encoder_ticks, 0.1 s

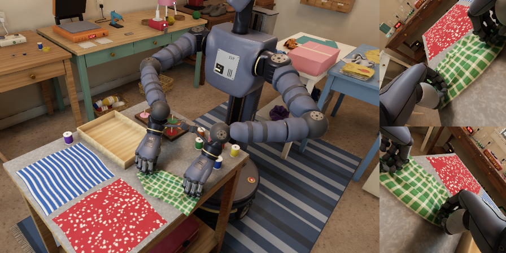R joints 78 1 -88 61 55 -58 44, 650 109 794, -1 0 -100, 91 42 -1, 0, tips 16 46 120, 21 60 124, 4 60 124, -13 60 122, -27 62 109. L joints 75 55 -86 100 49 -61 58, 604 272 794, 0 1 -100, -100 -5 0, 0, tips 17 -45 119, 21 -59 123, 4 -62 123, -13 -62 122, -28 -64 109. Torso joints 573. Base. Camera 1101 669 1525, -61 -53 -59, -69 72 7
2940,2054,1051,2742,2669,1393,2545,0,16,46,120,21,60,124,4,60,124,-13,60,122,-27,62,109,2899,2676,1075,3187,2604,1353,2706,0,17,-45,119,21,-59,123,4,-62,123,-13,-62,122,-28,-64,109,573,0,0,2048

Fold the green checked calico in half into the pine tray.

2940,2055,1051,2742,2670,1392,2544,0,16,47,120,21,55,123,4,58,123,-13,57,122,-27,59,109,2897,2677,1075,3189,2604,1352,2707,2,16,-41,121,21,-57,123,4,-61,124,-13,-59,122,-28,-61,109,572,0,0,2048
